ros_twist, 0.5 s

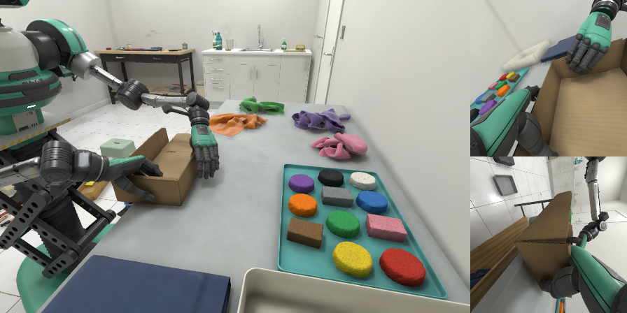R 568 -159 851, 68 8 -73, -7 100 4, 8, tips 17 33 125, 21 57 124, 5 57 125, -12 58 122, -27 56 109. L 626 -2 839, -8 -24 -97, -56 81 -16, 96, tips 12 23 116, 21 -120 115, 4 -120 117, -12 -121 113, -28 -116 93. Base. Camera 878 -610 1228, -18 86 -47, 98 20 0

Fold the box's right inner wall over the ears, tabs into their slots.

right_twist: {linear: {x: -0.005, y: -0.001, z: 0.002}, angular: {x: 0.01, y: -0.01, z: 0.02}}
right_gripper: {position: 0.000}
right_thumb: {thumb_x: 0.000, thumb_y: -0.002, thumb_z: 0.002}
right_index: {index_x: 0.000, index_y: 0.000, index_z: 0.000}
right_middle: {middle_x: 0.000, middle_y: 0.000, middle_z: 0.000}
right_ring: {ring_x: 0.000, ring_y: 0.000, ring_z: 0.000}
right_little: {little_x: 0.000, little_y: 0.000, little_z: 0.000}
left_twist: {linear: {x: -0.006, y: -0.001, z: -0.026}, angular: {x: -0.10, y: -0.01, z: 0.08}}
left_gripper: {position: 0.096}
left_thumb: {thumb_x: 0.006, thumb_y: 0.006, thumb_z: -0.004}
left_index: {index_x: 0.000, index_y: 0.000, index_z: 0.000}
left_middle: {middle_x: 0.000, middle_y: 0.000, middle_z: 0.000}
left_ring: {ring_x: 0.000, ring_y: 0.000, ring_z: 0.000}
left_little: {little_x: 0.000, little_y: 0.000, little_z: 0.000}
cmd_vel: {linear: {x: 0.000, y: 0.000}, angular: {z: 0.000}}
